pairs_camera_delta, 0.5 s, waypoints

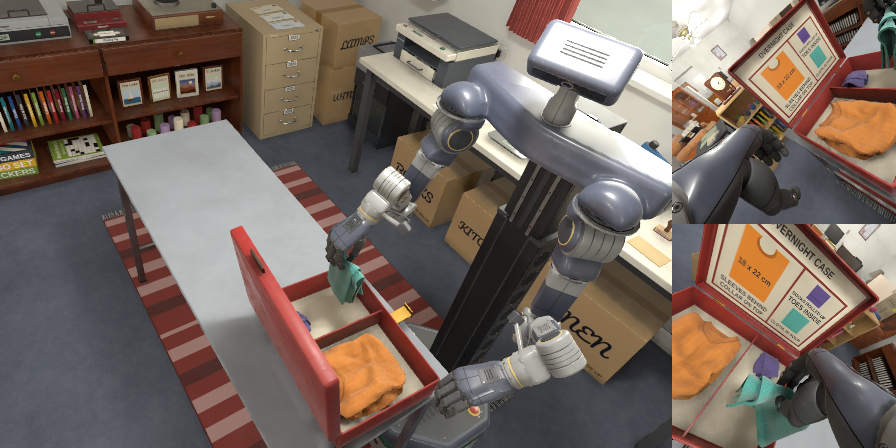R 26 98 1220, -6 70 72, -87 31 -38, 7, tips 13 39 123, 21 60 125, 4 62 125, -13 58 122, -27 59 109. L 244 359 994, -27 71 65, 96 12 27, 45, tips 15 -17 124, 21 -77 125, 4 -77 125, -13 -77 122, -27 -79 109. Base. Camera 1120, 13 -72 -68

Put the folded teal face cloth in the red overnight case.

R: position x=+21 y=+70 z=+86 rotation rx=+6.8 ry=+7.1 rz=-8.7 grip=-7 thumb thumb_x=+3 thumb_y=+9 thumb_z=-3 index index_x=+0 index_y=-6 index_z=-2 middle middle_x=+0 middle_y=-2 middle_z=-1 ring ring_x=+0 ring_y=+0 ring_z=+0 little little_x=+0 little_y=+0 little_z=+0 | L: position x=+0 y=+0 z=+0 thumb thumb_x=+0 thumb_y=+0 thumb_z=+0 index index_x=+0 index_y=-1 index_z=+0 middle middle_x=+0 middle_y=+0 middle_z=+0 ring ring_x=+0 ring_y=+0 ring_z=+0 little little_x=+0 little_y=+0 little_z=+0 | base forward=+0 left=+0 turn_left=+0.0
